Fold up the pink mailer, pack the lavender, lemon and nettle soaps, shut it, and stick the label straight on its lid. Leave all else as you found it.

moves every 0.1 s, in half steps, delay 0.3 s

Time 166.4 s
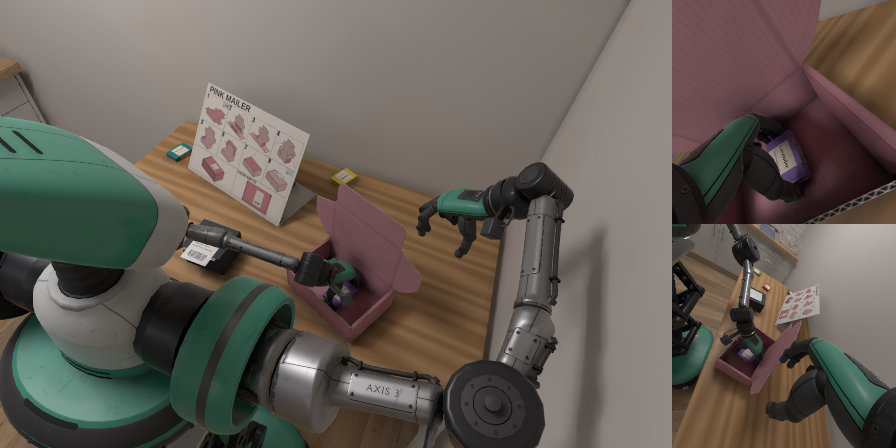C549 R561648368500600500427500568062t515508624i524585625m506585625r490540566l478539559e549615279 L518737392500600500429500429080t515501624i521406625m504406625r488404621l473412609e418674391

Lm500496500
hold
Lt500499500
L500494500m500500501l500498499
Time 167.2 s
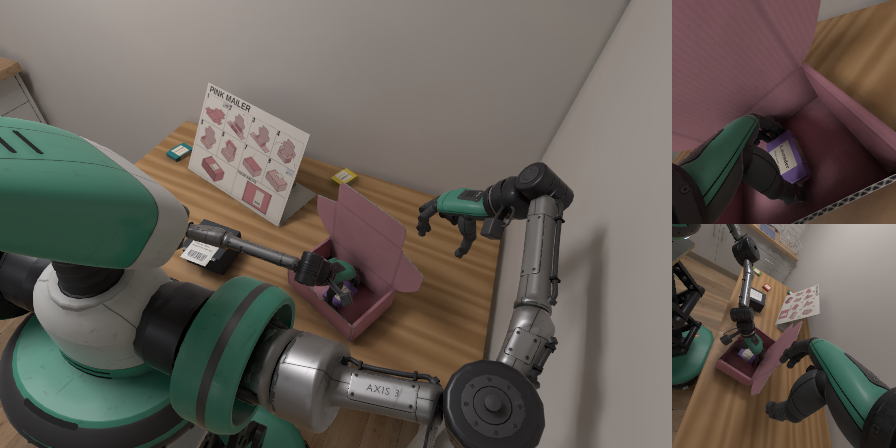C549 R561648368500600500427500568062t515508624i524585625m506585625r490540566l478539559e550615279 L518735392500600500429500429090t515505624i521401625m504397626r488401622l473403606e417673391

L476416499500510502500m500502500e478472531
L458442500500520502500e456480538
L449460513500526500500e440486541
L449462525500530500500e434482540
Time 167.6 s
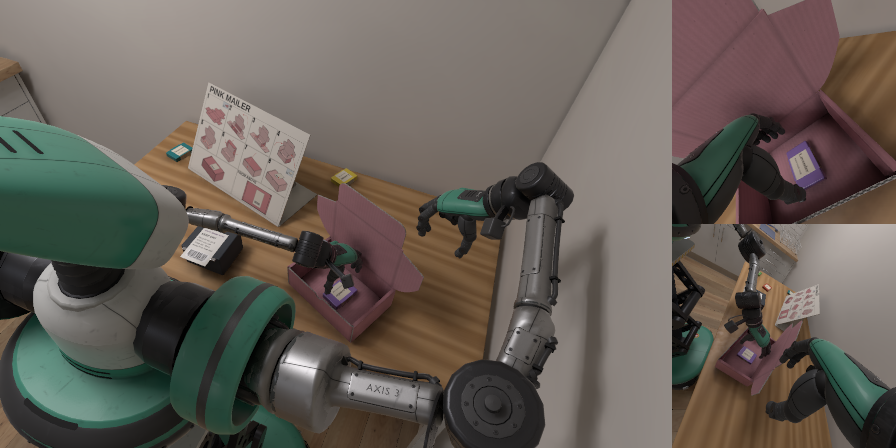C549 R561648368500600500427500568062t515508624i524585625m506585625r490540566l478539559e550615279 L516715391500600500427500431088t515504624i521402625m504401625r488401622l473403606e415666397

L448454529500530500500
L448442529498530502500
L448436529498530502500
L450436531500530500500
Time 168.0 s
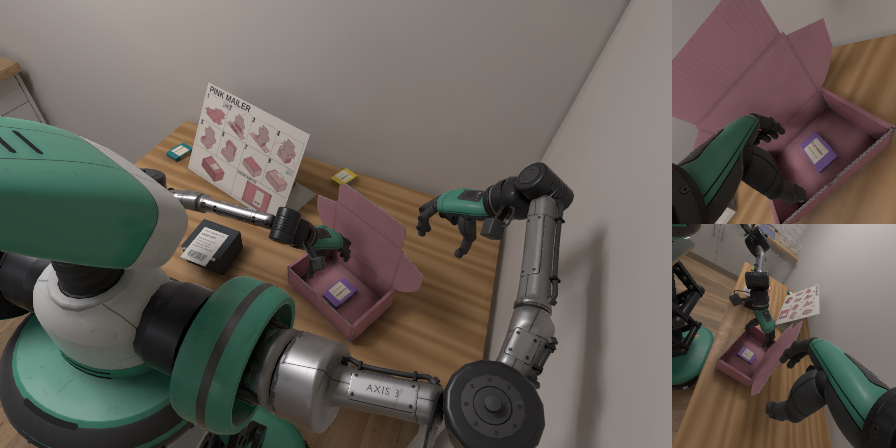C549 R561648368500600500427500568062t515508624i524585625m506585625r490540566l478539559e550615279 L505706396501600501415501448088t515504624i521402625m504402625r488401622l473403606e402662406

L455446546500528500500
L463460556500526502500
L478478541500516502500
L493492516
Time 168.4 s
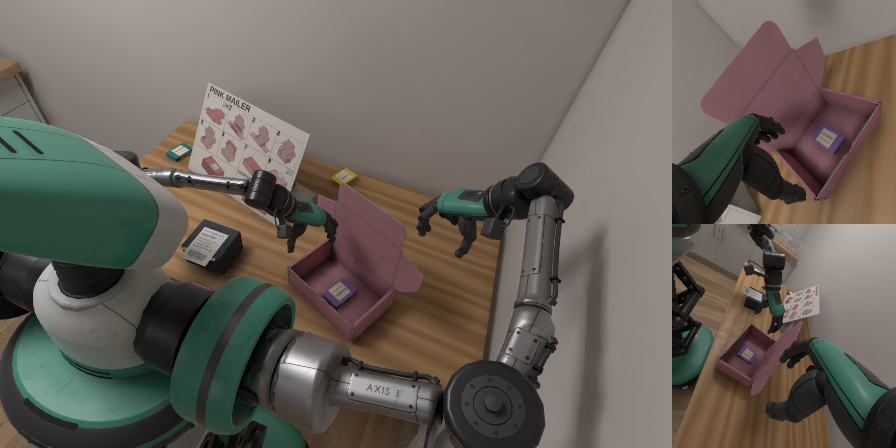C549 R561648368500600500427500568062t515508624i524585625m506585625r490540566l478539559e550615279 L495693403501600500406501467088t515504624i521402625m504402625r488401622l473403606e389656411

hold
hold
hold
hold
